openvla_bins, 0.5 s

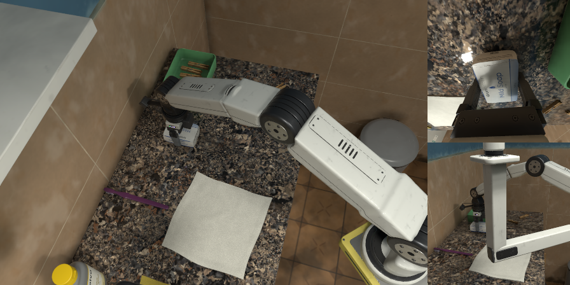R -92 -30 1051, 7 50 86, 30 -84 46, 61. Camera 1834, -7 -50 -86

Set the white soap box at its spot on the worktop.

135 120 106 128 128 128 191
